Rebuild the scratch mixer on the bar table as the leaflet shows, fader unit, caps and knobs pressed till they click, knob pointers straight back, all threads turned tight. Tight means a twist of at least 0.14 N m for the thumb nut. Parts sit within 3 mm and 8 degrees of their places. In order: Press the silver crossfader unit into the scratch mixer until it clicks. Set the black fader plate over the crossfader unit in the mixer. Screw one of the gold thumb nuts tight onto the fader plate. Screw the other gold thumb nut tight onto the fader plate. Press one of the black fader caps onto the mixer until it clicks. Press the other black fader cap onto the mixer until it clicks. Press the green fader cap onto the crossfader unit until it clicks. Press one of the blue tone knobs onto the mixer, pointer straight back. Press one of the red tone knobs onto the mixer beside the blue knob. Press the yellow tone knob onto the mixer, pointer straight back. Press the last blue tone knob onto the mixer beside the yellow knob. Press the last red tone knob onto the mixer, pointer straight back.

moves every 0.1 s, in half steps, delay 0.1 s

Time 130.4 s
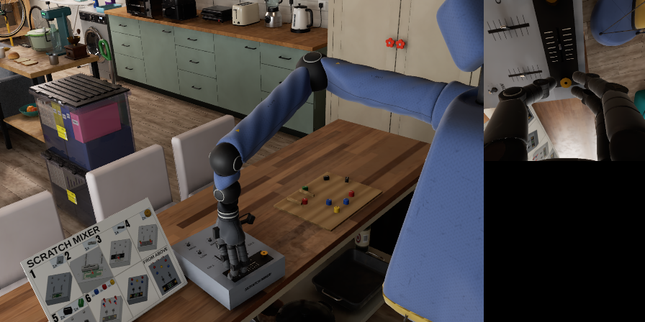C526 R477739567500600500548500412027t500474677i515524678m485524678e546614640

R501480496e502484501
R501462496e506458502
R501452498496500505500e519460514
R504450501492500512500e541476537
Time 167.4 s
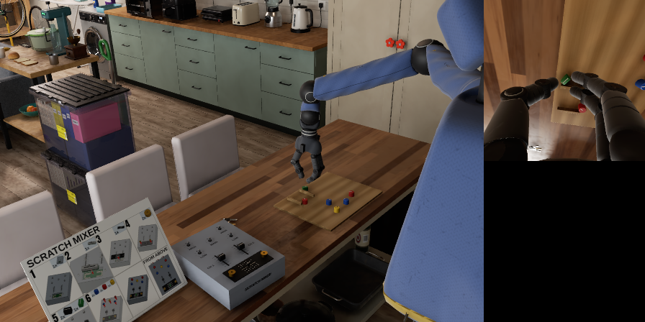C526 R552751722498600499577501437021t500478676i515522678m485521678e648620686

hold
hold
R497496495501500498500
hold
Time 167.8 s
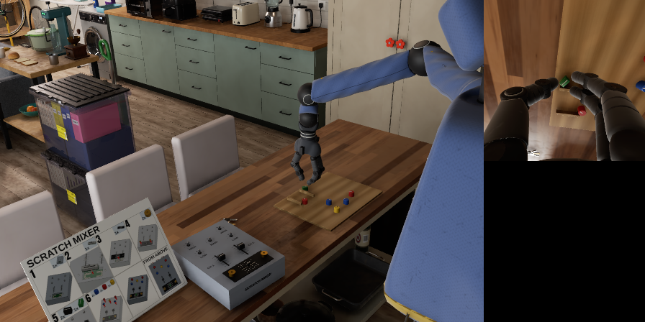C526 R552752722500600500578500437021t500478676i515522678m485521678e644620686

hold
hold
hold
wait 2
R499500496500494500500
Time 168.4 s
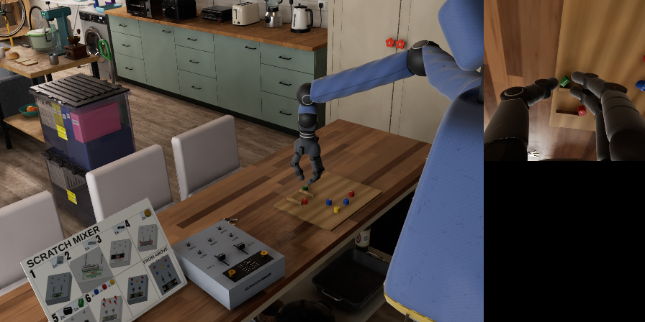C526 R551752721500600500578500437021t500478676i515522678m485521678e644620686

R499506496500488500500
R501510496502482501500
R501512496502478501500
R501514496500482500500
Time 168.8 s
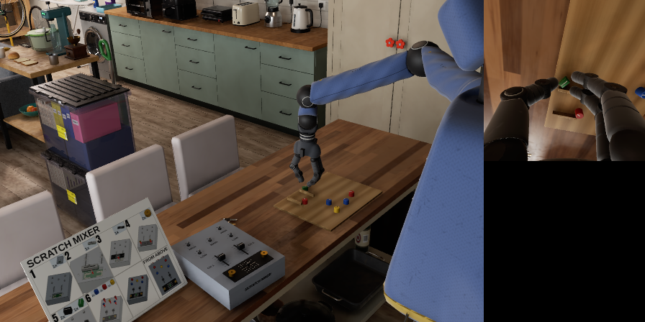C526 R551755721500600500585500447021t500478676i515522678m485521678e643621686

R501514496500488500500
R501514496
R499512496
R499508496
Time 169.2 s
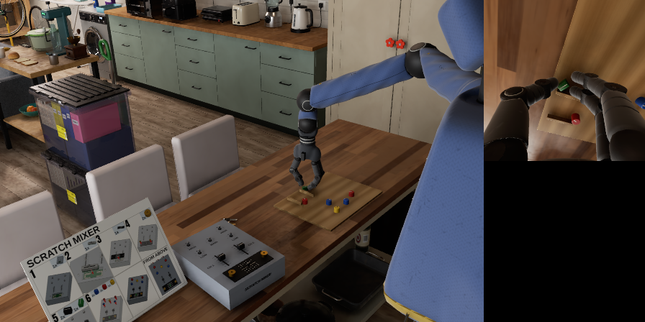C526 R552758721500600500588500452021t500478676i515522678m485521678e642622686

R501502498
R501498498
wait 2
Rt500504500i500495500m500496500
hold
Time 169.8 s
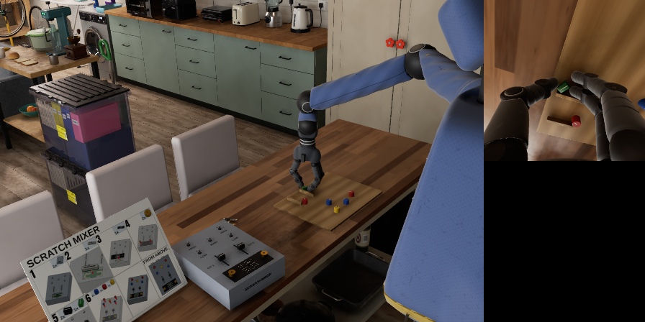C526 R551759721500600500588500452021t500478676i515522678m485521678e642623686

Rt500504500i500495500m500496500
Rt500504500i500495500m500495500
Rt500504500i500495500
Rt500504500i500495500m500495500
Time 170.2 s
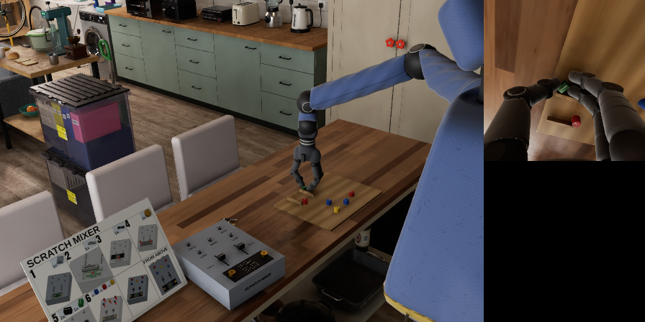C526 R551759721500600500588500452012t500482676i515516678m485517678e642623686

Rt500499500i500495500m500499500
R501498496i500495500m500501500
Ri500495500
Rt500504499i500499499m500497499
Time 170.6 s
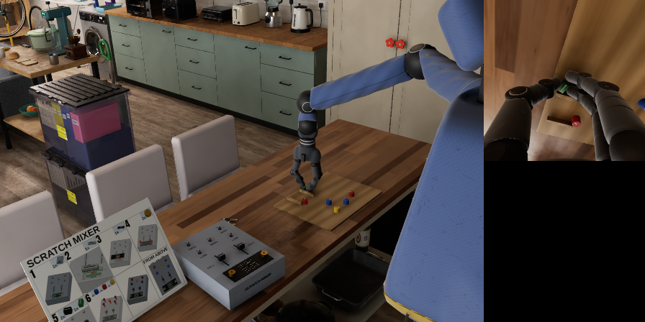C526 R551759721500600500588500452007t500483676i515510678m485515678e642623686

Rt500507498i500498498m500494498
Rt500509497i500497497m500492497
Ri500498499
hold
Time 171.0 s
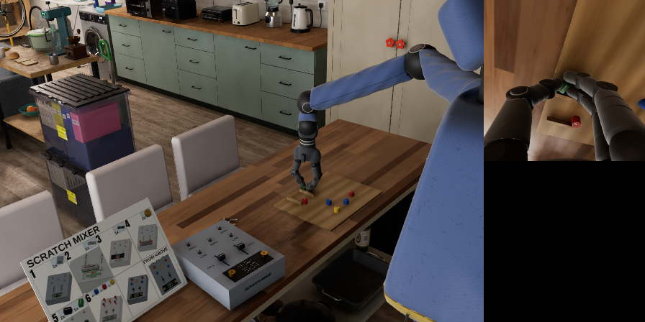C526 R552759721500600500588500452002t500486676i515506676m485515678e642623686

Rt500505498m500492497
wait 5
R499484498
R501462496e500482500
R501444496503500505500e521474500
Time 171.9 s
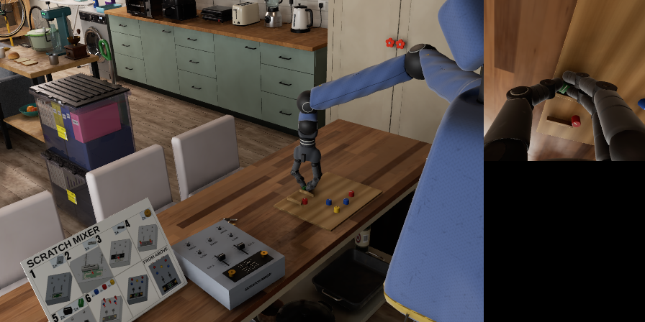C526 R551758721500600500588500452002t500486675i515506676m485515678e642623686

R501432496505500512500e548476500
R503426490506498521500e582478497
R503422484511494533500
R493424467515488540500
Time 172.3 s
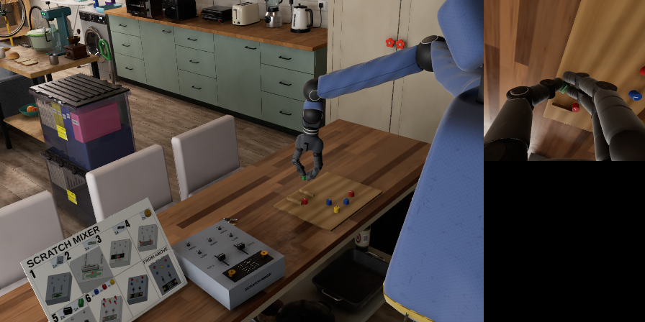C526 R551743720488599504588513453002t500486675i515506676m485515678e662615685

R483426445518480545500
R471436421520472546500
R461448401520466544500
R454466388523464542500e585528475
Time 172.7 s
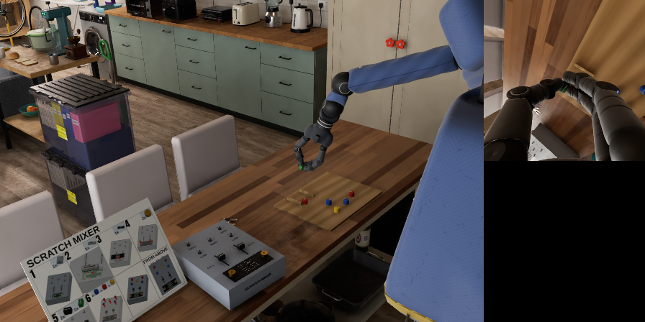C526 R547730710460591512585542469001t500486675i515506676m485515678e683617682

R451484383525462543500
R452496381524462545500
R453502384523462542500
R453500386521464533500e512538495
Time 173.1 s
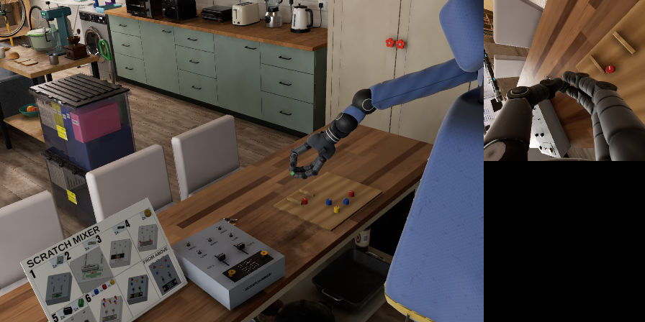C526 R536725686432572511573569500001t500486675i515506676m485515678e697624678

R451500385520464523500e479522506
R448502382519464512500
R446502382517466505500
R447498384518466501500
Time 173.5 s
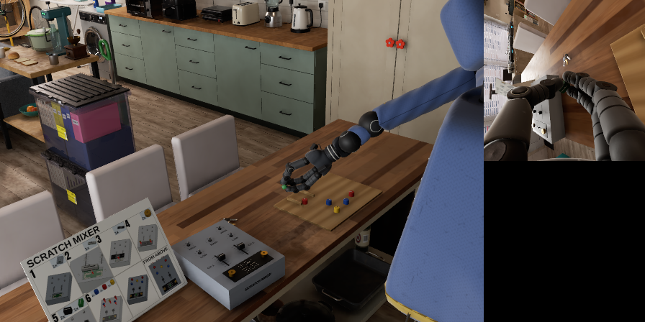C526 R526725661419559501557577529001t500486675i515506676m485515678e693629679

R447498384517466499500e425500521
R447498384517464491500e399480524
R445496383519464479500e376478524
R448496388519466470500e369494519
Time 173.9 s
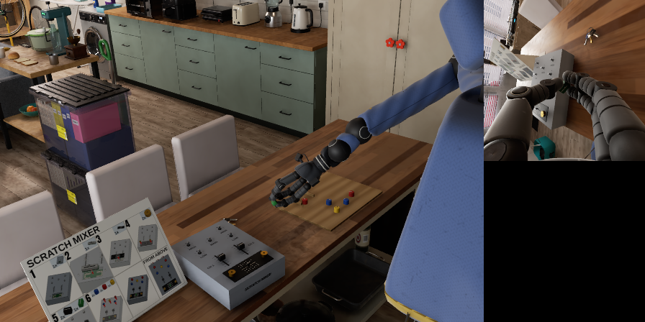C526 R514725636422562488548571553001t500486675i515506676m485515678e674629684

R452496400520468468500e364508509
R458496410520470466500e357516503
R460494417518474468500e349494497
R465496423517476472500
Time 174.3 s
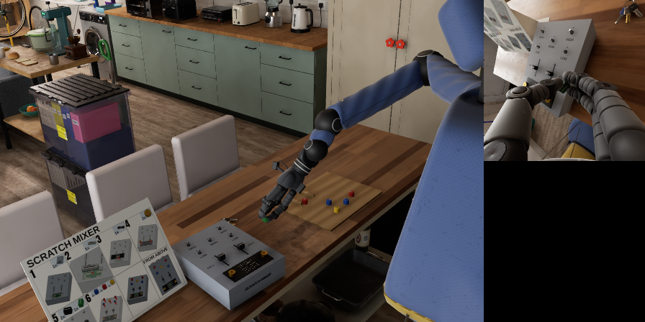C526 R505725614441579481545551574001t500486675i515506676m485515678e644630686

R466496425517476472500
R465498427517476472500
R465504427518476474500
R465508427518476474500
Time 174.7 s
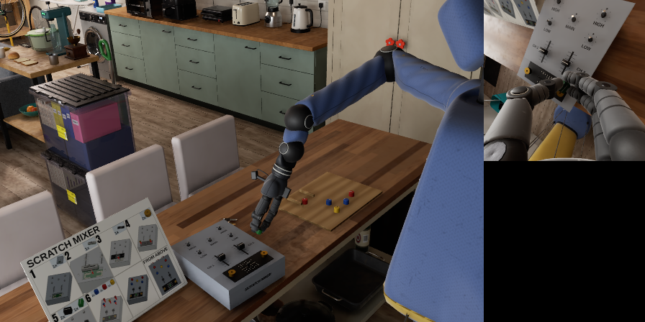C526 R497725598461590483538533587001t500486675i515506676m485515678e610621680

R468512432516476474500e354456436
R470518439517478472500e359460427
R473520444519482470500e363474420
R478524454519486472500e376484417
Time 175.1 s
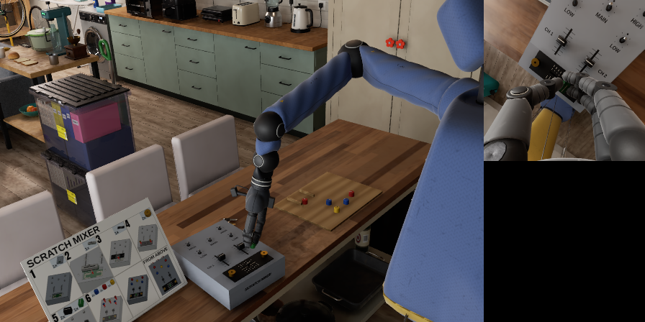C526 R490730583485598491524513596001t500486675i515506676m485515678e571611661

R484526468516490475500e401474425
R494524484511496484500e438474448
R500516494e471480472
R502506499501500498500t500504499i500499500m500491497e489492488
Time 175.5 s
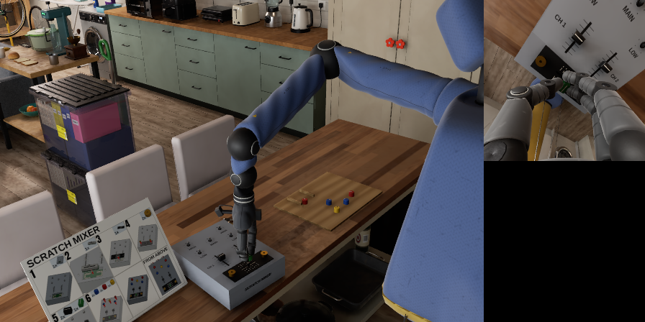C526 R488735577499600499519501598001t500486675i515506676m485515678e557607650

R501500498e497500497
hold
hold
hold
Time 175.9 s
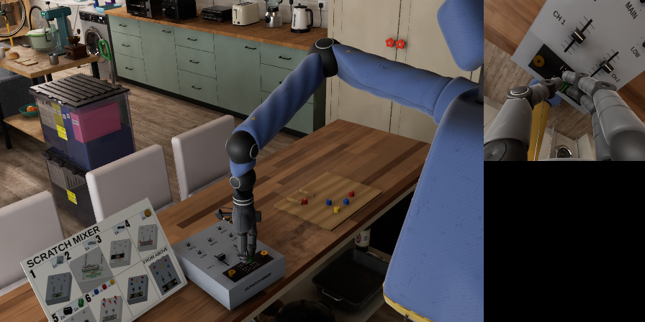C526 R488736578500600499519501598001t500486676i515505676m485514678e556605649

hold
hold
R501500498
hold
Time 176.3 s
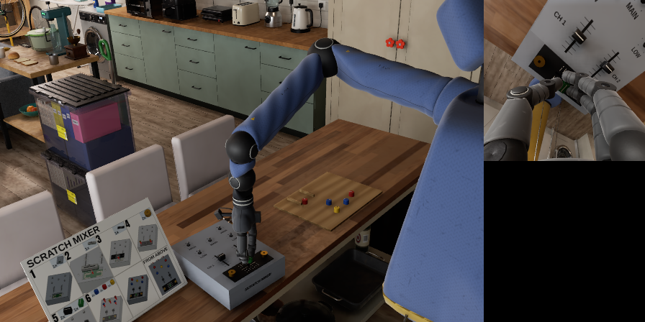C526 R488736577500600499519500598001t500486676i515505676m485514678e556605649

R499498498
hold
hold
R499500496502502499500
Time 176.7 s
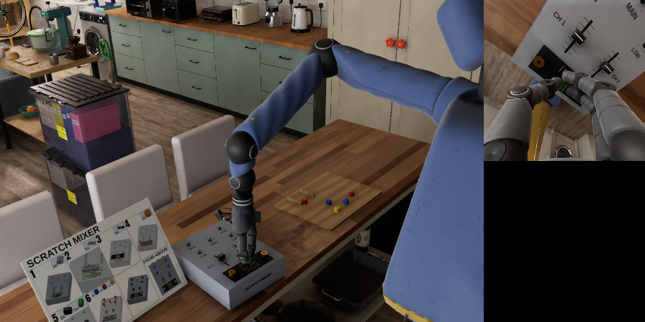C526 R488736578500600499519501598001t500486676i515505676m485514678e556606649

R499502498508506494500
R497504497511508493500
R497504497507506496500
R499506498
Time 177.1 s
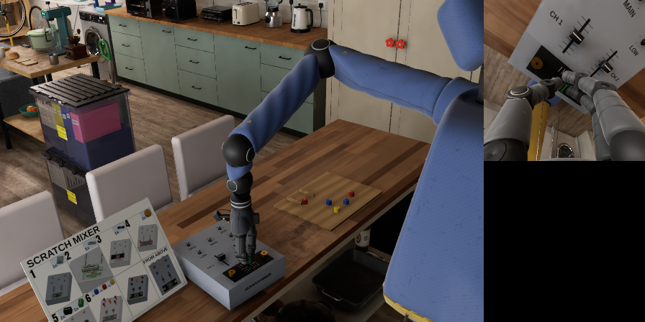C526 R487737578504600504523495597001t500486676i515505676m485514678e551605644

R502506499
R503506497
R501506496
R499506496t500506498m500491497
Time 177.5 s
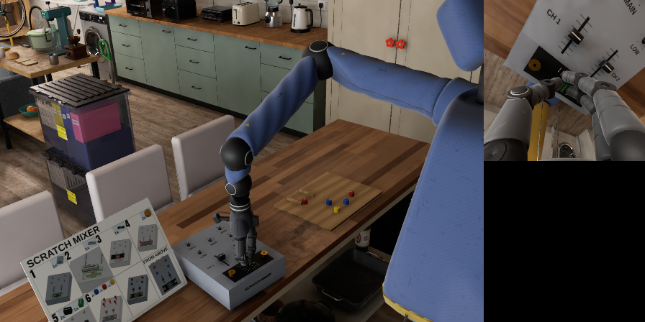C526 R488739578504600505524494597001t500486676i515505676m485514678e551607644

hold
hold
hold
R499500498t500507497i500498499m500489496
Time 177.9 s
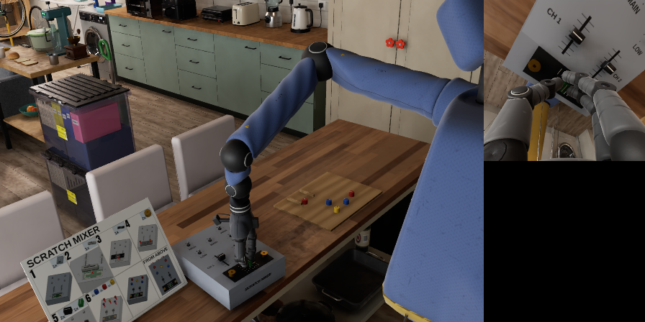C526 R488739578504600505524494597001t500486676i515505676m485515678e551607644

R499504498t500514494i500493497m500484493
R501506498t500518492i500490495m500480492
R501506498m500480491
R501508498m500479491
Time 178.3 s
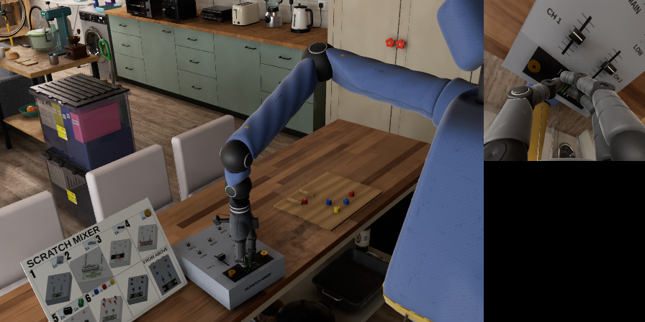C526 R488740578504600505524494597000t500488675i515500674m485515678e551607644

R501510498i500494497
R501510498
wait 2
R501506498t500508497i500497499m500489496
R501504498t500500501i500500501m500499500
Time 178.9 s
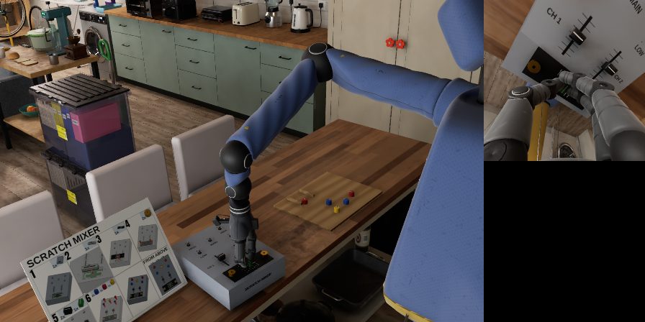C526 R487740578504600505524494597000t500488675i515500674m485515678e550608644

R501502498t500499500i500502500m500501500
R501500498t500497500i500503500m500502500
Rt500497499i500504499m500503499
R501494496t500492500i500513502m500507500
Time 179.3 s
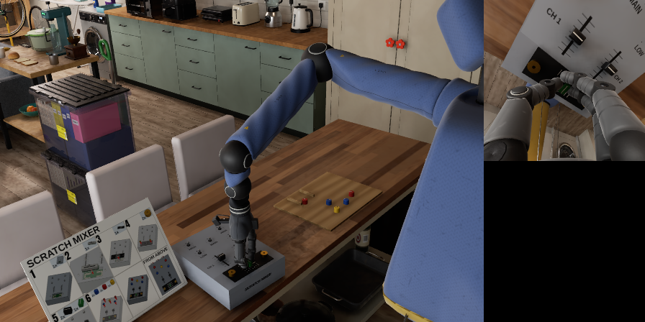C526 R487741578504600505524494597002t500486676i515502674m485517678e550608644

R501478496t500490501i500515503m500508500
R501460496499500502500t500493501i500514503m500503500
R503450497496500507500t500498501i500509502
R506450500492500514500m500498500e551472540
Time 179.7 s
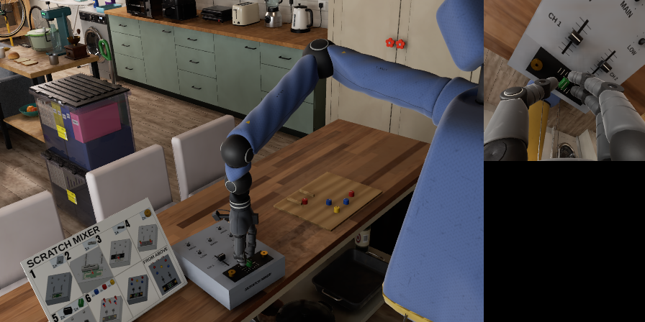C526 R488734578501600504524496597021t500477676i515518677m485523678e554604646

R512456510485502523500i500503501e580474561
R520460518481504530500e611490583
R529472528480506532500e629520593
R537484536483508530500
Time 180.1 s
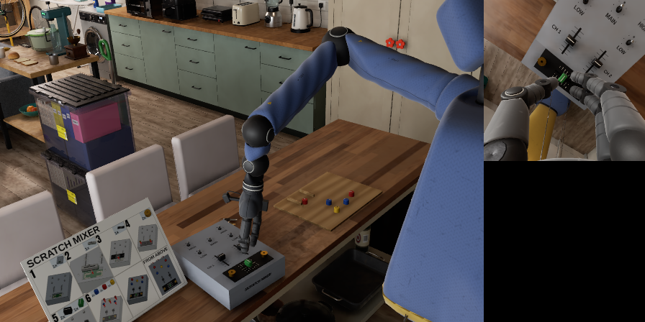C526 R491725581481598492526513596021t500477677i515521678m485522678e574601662

R542494542483510528500
R543498544483512528500
R546498547486512527500
R550500548488512526500
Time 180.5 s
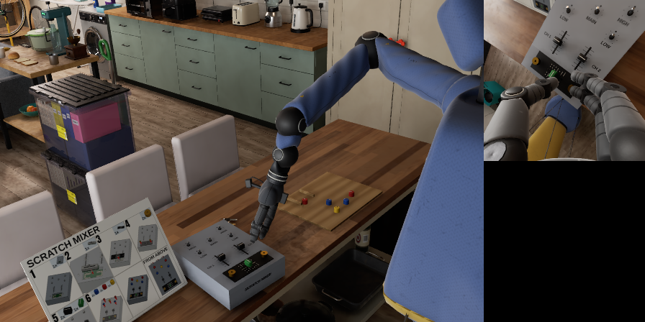C526 R499725590463592484529528592021t500477677i515521678m485522678e597608675

R550500550488514526500e663558542
R549500552488514528500e670556532
R550500550488512528500
R550502550488512526500
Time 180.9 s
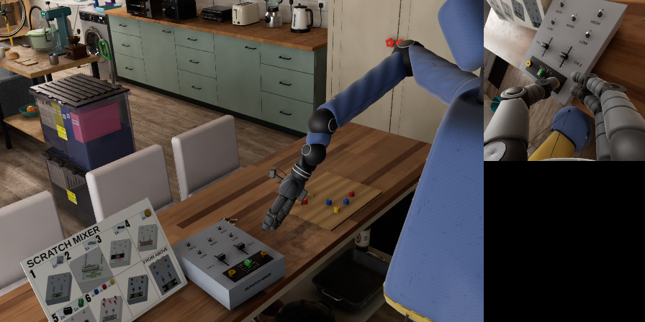C526 R509725602445581481531541586021t500477677i515521678m485522678e630619685

R553502553490514526500
R554502556491514529500
R558500559492516527500
R565500567496518522500e658528468
